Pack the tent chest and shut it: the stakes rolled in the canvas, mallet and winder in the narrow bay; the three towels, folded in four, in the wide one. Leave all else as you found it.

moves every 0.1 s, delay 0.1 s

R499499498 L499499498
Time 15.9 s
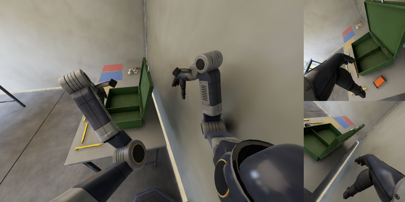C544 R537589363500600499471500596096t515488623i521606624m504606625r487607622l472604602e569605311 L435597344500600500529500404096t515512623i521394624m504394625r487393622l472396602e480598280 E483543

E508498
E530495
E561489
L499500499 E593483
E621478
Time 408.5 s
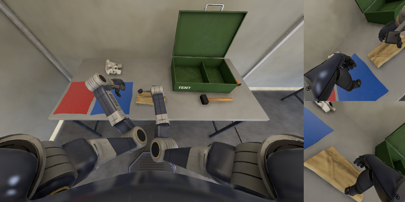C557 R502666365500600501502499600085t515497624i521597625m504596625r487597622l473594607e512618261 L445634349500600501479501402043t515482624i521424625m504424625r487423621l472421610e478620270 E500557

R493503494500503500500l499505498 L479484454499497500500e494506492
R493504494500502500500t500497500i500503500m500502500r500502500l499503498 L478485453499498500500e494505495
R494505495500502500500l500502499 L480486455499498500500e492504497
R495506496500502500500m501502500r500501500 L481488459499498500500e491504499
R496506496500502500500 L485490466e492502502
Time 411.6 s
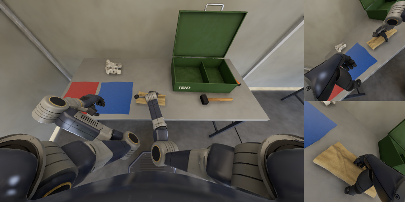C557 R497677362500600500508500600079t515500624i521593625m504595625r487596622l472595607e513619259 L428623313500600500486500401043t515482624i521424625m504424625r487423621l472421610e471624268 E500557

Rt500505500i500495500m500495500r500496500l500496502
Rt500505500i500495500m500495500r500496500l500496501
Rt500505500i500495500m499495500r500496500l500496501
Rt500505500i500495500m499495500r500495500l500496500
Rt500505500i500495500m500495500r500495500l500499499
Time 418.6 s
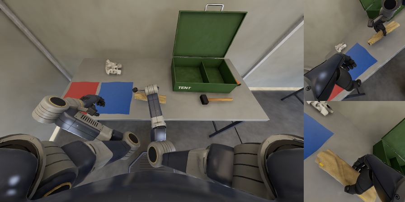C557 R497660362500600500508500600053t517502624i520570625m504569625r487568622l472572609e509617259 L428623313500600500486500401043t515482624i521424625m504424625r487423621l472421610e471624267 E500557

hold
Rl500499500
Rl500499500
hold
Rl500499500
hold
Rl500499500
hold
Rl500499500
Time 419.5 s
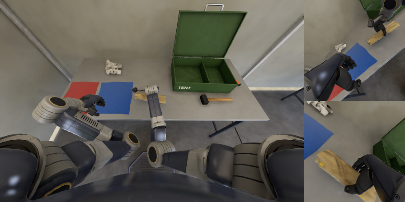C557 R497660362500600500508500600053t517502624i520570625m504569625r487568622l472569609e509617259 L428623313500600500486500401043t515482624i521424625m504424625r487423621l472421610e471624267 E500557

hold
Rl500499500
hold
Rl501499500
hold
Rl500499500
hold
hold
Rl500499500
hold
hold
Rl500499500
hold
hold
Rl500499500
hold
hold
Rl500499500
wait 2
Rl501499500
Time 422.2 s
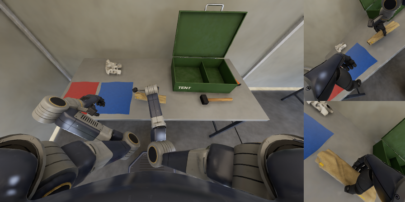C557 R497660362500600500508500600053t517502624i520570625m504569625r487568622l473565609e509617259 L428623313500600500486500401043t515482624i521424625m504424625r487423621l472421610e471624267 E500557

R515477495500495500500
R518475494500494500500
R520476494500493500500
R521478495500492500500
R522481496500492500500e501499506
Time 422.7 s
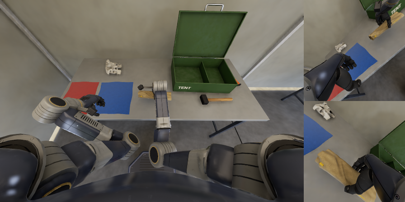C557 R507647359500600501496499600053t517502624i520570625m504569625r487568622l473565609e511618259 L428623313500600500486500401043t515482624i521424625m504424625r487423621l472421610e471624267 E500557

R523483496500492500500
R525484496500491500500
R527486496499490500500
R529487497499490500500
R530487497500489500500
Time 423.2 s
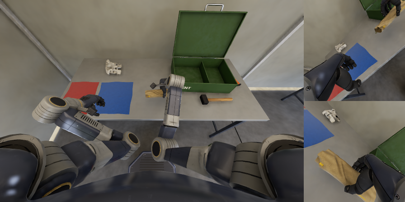C557 R519640358500600500480500598053t517502624i520570625m504569625r487568622l473565609e513618263 L428623313500600500486500401043t515482624i521424625m504424625r487423621l472421610e471624267 E500557

R530488497500489500500
R530489497500489500500e506496520
R531490496500489500500e507495521
R531492496500489500500e510495521
R530493497500489500500e512494521
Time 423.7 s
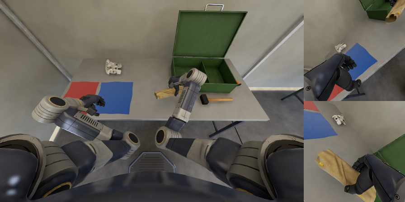C557 R537633357500600501458499591053t517502624i520570625m504569625r487568622l473565609e518617275 L428623313500600500486500401043t515482624i521424625m504424625r487423621l472421610e471624268 E500557

R530494497500489500500e514494522
R531495497500489500500e515494522
R531495496499489500500
R531495496499489500500
R532496497500489499500
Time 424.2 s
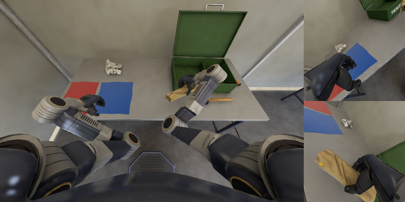C557 R552631356500600500441500581053t517502624i520570625m504569625r487568622l473565609e525614284 L428623313500600500486500401043t515482624i521424625m504424625r487423621l472421610e471624267 E500557

R532496497500489499500
R532496496500489500500
R532496496500490500500
R530497497500491500500
R529497497500491500500t499525498i500488497m501493498l500499500e523489515
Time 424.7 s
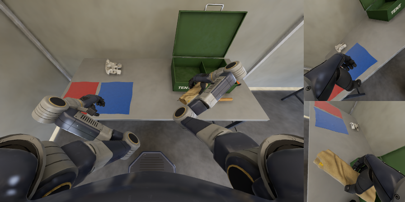C557 R571629354500600500425500566026t517521624i520560623m504564624r487565621l473565609e541609296 L428623313500600500486500401043t515482624i521424625m504424625r487423621l472421610e471624267 E500557

R528498497500491500500t500514497i500490499m500490499r500498500e521488514 L500500499
R527498497500493500500t498499501i501505503m500500502r500498500l500497500e515482517
R517498498t498499502i501503503m500498502r500496500l500495500e506484513
R505498499500499499500t499498502i501501502m500498501r500496500e500492506
Rt500503500r500496500l500495500
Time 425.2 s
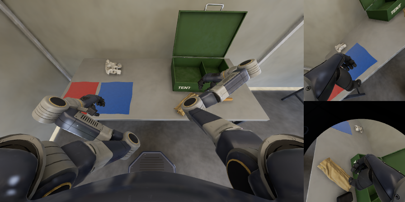C557 R582629354500600501419500558017t515527624i521560625m504559625r487560621l473560609e547602302 L428623313500600500486500401043t515482624i521424625m504424625r487423621l472421610e471624267 E500557

Rt500506500i500495500m500495500r500496500l500495500
R500499499500500500500t500506500i500495500m500496500r500496500l500495500
Ri500495500m500496500r500496500l500496500
Rt500505500i500495500m500495500r500496500
Rt500505500m500497500r500496500
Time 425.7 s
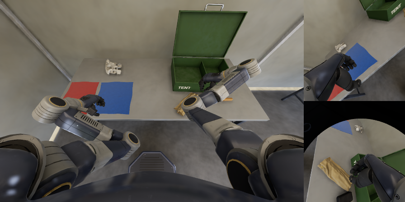C557 R582629354500600500419500558003t515534624i522552626m504552625r487554621l473553609e547602303 L428623313500600500486500401043t515482624i521424625m504424625r487423621l472421610e471624267 E500557

Rt500505500r500496500 B500497501
Rt500505500 B500492504
Rt500505500r500499500 B501485508
Rt500503500 B501477512
Rt501509497i499495498m500497499 B501470515
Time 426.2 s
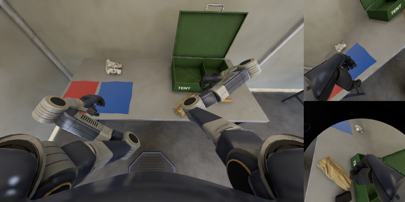C557 R582628354501600500419500558000t515540625i522551626m504551625r487551621l473553609e548602303 L429623313500600500486500401043t515482624i521424625m504424625r487423621l472421610e472624267 E500557

Rt501513495i499492497m500496499 B501465518
Rt502515494i499491496m500496498 B502459521
Rt501508497i499494498m500498499 B503453524
R500500499t501501500i499497499m501500500 B503448527
B503445529
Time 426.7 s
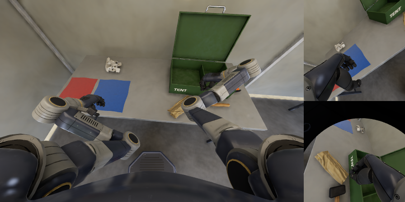C557 R582628354501600500419500558000t515543624i521551626m504549625r487551621l473553609e546602302 L428623313500600500486500401043t515482624i521424625m504424625r487423621l472421610e469624268 E500557

Rt500501499i500497499 B503441531
Rt500502499 B504437532
B504435534
Rt501503499 B504433535
B504432535
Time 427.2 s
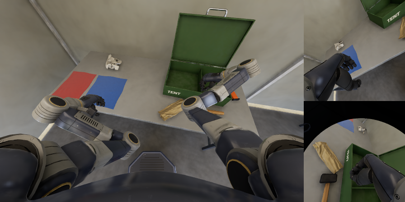C557 R582629354500600500419500558000t515540624i521550625m505549625r487551621l473553609e547602303 L428623313500600500486500401043t515482624i521424625m504424625r487423621l472421610e471624268 E500557

B504432535
B504433535
Rt500503499 B504434534
B504436533
B504438532
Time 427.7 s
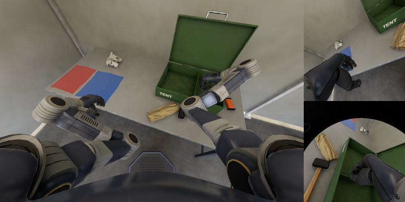C557 R582629354500600500419500558000t515540624i521550625m505549625r487551621l473553609e546602303 L428623313500600500486500401043t515482624i521424625m504424625r487423621l472421610e470624268 E500557

B503441531
B503445529
Ri500499500 B502450526
B502455523
B502461520
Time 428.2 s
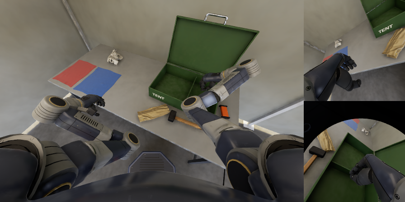C557 R582629354500600500419500558000t515540624i522550626m505549625r487551621l473553609e544602302 L428623313500600500486500401043t515482624i521424625m504424625r487423621l472421610e468624268 E500557

B502467517
B501473514
B501480511
B500487507
B500494503
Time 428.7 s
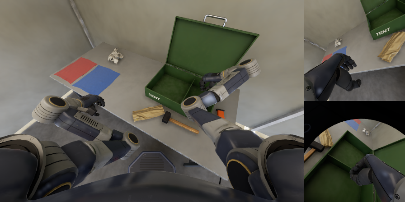C557 R581629354500600500419500558000t515540624i522550626m505549625r487551621l473553609e545602302 L428623313500600500486500401043t515482624i521424625m504424625r487423621l472421610e469624267 E500557

Rt501503499
Ri499498499
Rt501504499i499497499m499500500
hold
hold
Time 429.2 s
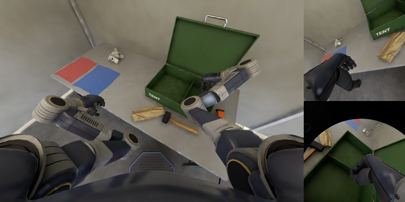C557 R582629354500600500419500558000t515541624i521551626m504549625r487551621l473553609e547602302 L428623313500600500486500401043t515482624i521424625m504424625r487423621l472421610e471624267 E500557

hold
hold
Rt500503499i500498499
hold
hold
hold
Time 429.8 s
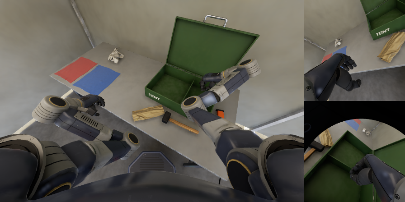C557 R582629354500600500419500558000t514541624i521551626m504549625r487551621l473553609e547602302 L428623313500600500486500401043t515482624i521424625m504424625r487423621l472421610e471624267 E500557

R500499499499501499500
R501497499498503498500t501503499i499497499e501502499
R501496500498505497500
R500495500497506495500e502505496
R499493501496507494500e503507494
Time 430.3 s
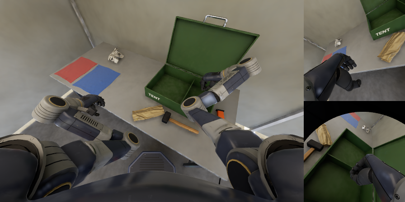C557 R582627354505600496423506563000t514541624i521551626m504549625r487551621l473553609e547604301 L428623313500600500486500401043t515482624i521424625m504424625r487423621l472421610e471624267 E500557

R499492501496509493500e504508494
R497492502496511492500e503509493
R494491504497512492500e504509492
R491490505498513491500e504510491
R487490505499513491500i500497499e504511491
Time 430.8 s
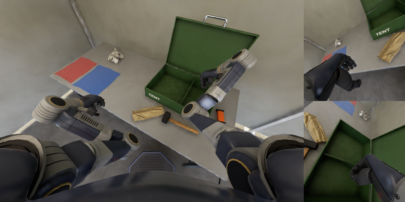C557 R581623356519597487440522577000t514541624i521551626m504549625r487551621l473553609e549609297 L428623313500600500486500401043t515482624i521424625m504424625r487423621l472421610e471624267 E500557

R482491506500513492500e505511490
R477491507502513492500e505510489
R472493506504513493500e505511488
R466495505505512494500e505511488
R460497503506511496500e506510488
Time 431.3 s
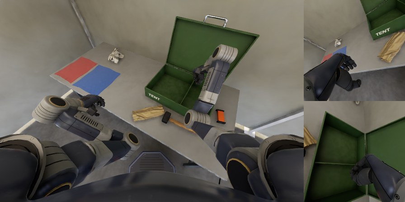C557 R568619359529594485464525590000t515541624i521551626m504549625r487551621l473553609e552615291 L428623313500600500486500401043t515482624i521424625m504424625r487423621l472421610e471624267 E500557

R456500501507510497500e506510488
R452503498508508499500e505510488
R448506495508506502500e505509488
R445508490507505504500e505508488
R445510485506504505500e505507489
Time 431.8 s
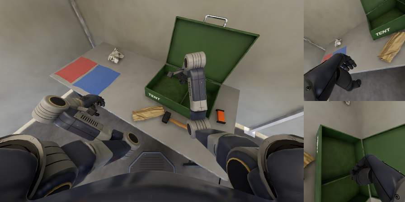C557 R541621358528596494477513596000t515541624i521551626m504549625r487551621l473553609e555620284 L428623313500600500486500401043t515482624i521424625m504424625r487423621l472421610e471624267 E500557

R446512482506502506500e505507489
R447513478505501508500e504506489
R449513475503501509500e503505490
R453513473502501509500e503504492
R458513472501500508500e503504492
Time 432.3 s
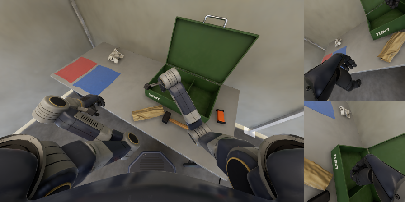C557 R512629347515599501479502598000t515541624i521551626m504549625r487551621l473553609e557623279 L428623313500600500486500401043t515482624i521424625m504424625r487423621l472421610e471624267 E500557

R464511472500499508500e503504493
R469509473500499508500e502503494
R474508476499500507500e502503495
R479507479499500506500e501502496
R484505484499499504500e501501497
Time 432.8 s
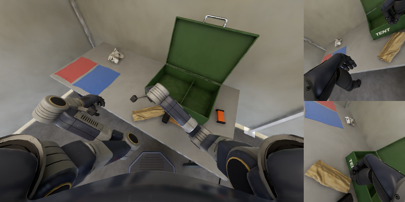C557 R495634333503600501478500598000t515541624i521551626m504549625r487551621l473553609e558625276 L428623313500600500486500401043t515482624i521424625m504424625r487423621l472421610e471624267 E500557

R491503489499499503500e501501499
R496501494e501500500
hold
hold
hold
R500501499 L500501499
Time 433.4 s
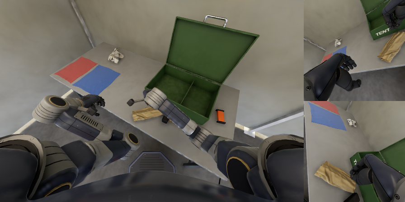C557 R492635331500600500477500597000t515541624i521551626m504549625r487551621l473553609e558625275 L428623313500600500486500401043t515482624i521424625m504424625r487423621l472421610e471624267 E500557

R500507499e499508500 L500507499e500508500
R500515499e499516501 L501515499e500516501
R501522499e500522499 L501522499e500522498
R501526499e501523497 L501526499e501523493
R500524499e501522498 L500524499e500522496
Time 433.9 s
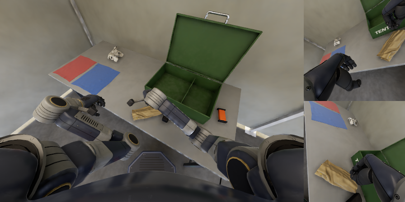C557 R492635331500600500477500597000t515541624i521551626m504549625r487551621l473553609e558625275 L428624313500600500486500401043t515482624i521424625m504424625r487423621l472421610e471624267 E500557

R500520499e500520500 L500520499e500521499
R500518499e500520501 L500519499e500520501
R501516499e500519503 L500517499e500519505
R501510499e499514505 L500510499e500514509
hold
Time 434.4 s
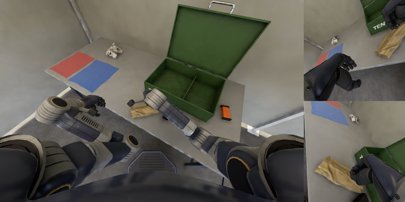C557 R493635331500600500477500597000t515541624i521551626m504549625r487551621l473553609e558626275 L428624313500600500486500401043t515482624i521424625m504424625r487423621l472421610e471625267 E500557

hold
hold
hold
hold
R500501500
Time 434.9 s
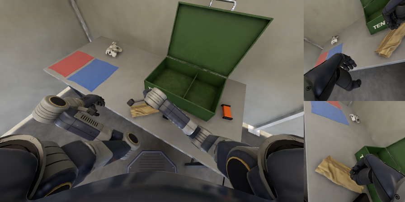C557 R493635331500600500477500597000t515541624i521551626m504549625r487551621l473553609e558625275 L428623313500600500486500401043t515482624i521424625m504424625r487423621l472421610e471624268 E500557

R500502500t501500500i500501499m500503500r500503500l500503500
R500502499t501495501i500507501m500509501r500507500l500506500
R500503498500499500500t500496500m500507500r500506500
R500503499t500491501i500509500m500510500r500509500l500507500
R500504499t500497500i500503499m500503500r500503500l500504500
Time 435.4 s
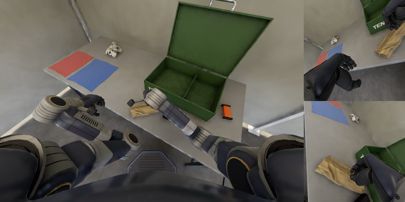C557 R492636331500600500477500597004t515538624i521557626m504557625r487557621l473558609e558626274 L428623313500600500486500401043t515482624i521424625m504424625r487423621l472421610e471624268 E500557

R500504499501499500500t500491500i500508499m500508500r500508500l500508500
R501504499t500497500i500503500m500502500r500503500l500504500
R501504499t500490500i500509500m500509500r500509500l500509500
R500505499500499500500t500497500i500503500m500503500r500503500l500503500
R500505499t500490500i500509500m500510500r500509500l500510500
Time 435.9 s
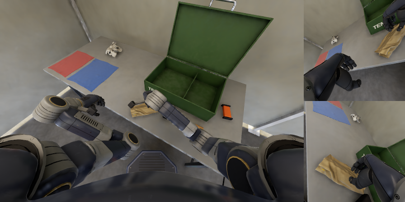C557 R492639331500600501475500597023t515528624i521566625m504566625r487567621l472568609e559627272 L428623313500600500486500401043t515482624i521424625m504424625r487423621l472421610e471624268 E500557

R500505499t500498500i500502500m500502500r500502500l500503500
R500505499t500491500i500509500m500509500r500509500l500509500
R500505499t500497500i500503500m500502500r500503500l500502500
R500504499501499500500t500491500i500509500m500509500r500509500l500508500
R500504499t500497500i500502500m500502500r500502500l500502500
